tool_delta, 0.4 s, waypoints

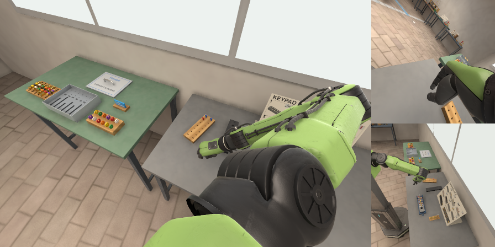R 91 685 339, -7 98 16, -100 -7 -2, 3, tips 15 34 124, 16 60 126, 6 44 74, -10 40 66. Base. Head -46 52. Camera 795, 0 78 62, 100 0 0

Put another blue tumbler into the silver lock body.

R500498501500500500499t500500500i500500500m500499500r500500499 B501500525
